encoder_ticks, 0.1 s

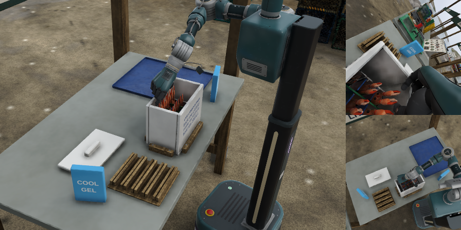R joints 88 -1 -106 105 56 -41 15, 350 274 211, 30 6 -95, -20 98 0, 20, tips 15 23 124, 15 70 125, 7 45 63, -10 43 56, -22 42 51. Torso joints 733. Base. Camera -420 1316 1063, 45 -68 -58, -81 -58 4
3048,2034,842,3246,2684,1576,2223,20,15,23,124,15,70,125,7,45,63,-10,43,56,-22,42,51,733,0,0,2048

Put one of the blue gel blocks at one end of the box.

3059,2035,850,3250,2699,1572,2219,19,15,23,124,15,70,125,7,44,65,-10,43,57,-22,42,51,733,0,0,2048
